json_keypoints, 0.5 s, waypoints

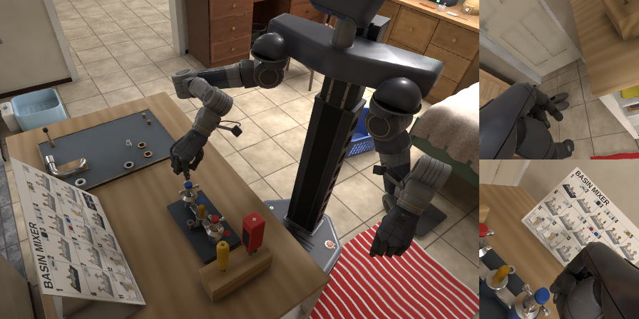R 513 -180 995, 21 -1 -98, 98 0 21, 0, tips 21 44 80, 17 46 124, 6 44 74, -10 40 67, -23 39 60. L 345 350 956, 0 0 -100, -100 0 0, 18, tips 15 -24 125, 15 -69 125, 6 -44 74, -10 -40 66, -22 -39 59. Base. Camera 937 320 1693, -58 -43 -70, -62 78 4
{"right": {"points": [488.1, -179.4, 1112.2, 503.4, -180.2, 992.7, 523.0, -180.2, 996.9], "thumb": [21.1, 44.2, 80.1], "index": [17.4, 46.5, 124.0], "middle": [6.1, 43.5, 74.3], "ring": [-10.4, 40.0, 66.7], "little": [-22.6, 38.5, 60.1]}, "left": {"points": [344.5, 349.7, 1076.3, 326.2, 349.7, 956.2, 363.7, 349.7, 956.4], "thumb": [15.3, -23.9, 124.6], "index": [15.3, -69.3, 125.4], "middle": [6.2, -43.7, 74.3], "ring": [-10.0, -40.0, 66.0], "little": [-21.6, -38.9, 59.5]}, "base": [0.0, 0.0, 0.000]}

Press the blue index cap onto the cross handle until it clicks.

{"right": {"points": [486.4, -179.7, 1101.5, 503.5, -179.8, 982.3, 523.0, -179.7, 986.7], "thumb": [21.1, 44.0, 79.9], "index": [17.3, 48.0, 124.2], "middle": [6.1, 43.5, 74.2], "ring": [-10.4, 40.0, 66.6], "little": [-22.1, 38.5, 60.6]}, "left": {"points": [345.3, 349.8, 1076.0, 327.0, 349.7, 956.0, 364.4, 349.7, 956.1], "thumb": [15.1, -24.0, 124.7], "index": [15.2, -68.5, 125.0], "middle": [6.1, -43.0, 73.9], "ring": [-10.0, -40.0, 65.9], "little": [-21.4, -38.8, 59.5]}, "base": [-0.1, -0.1, 0.000]}
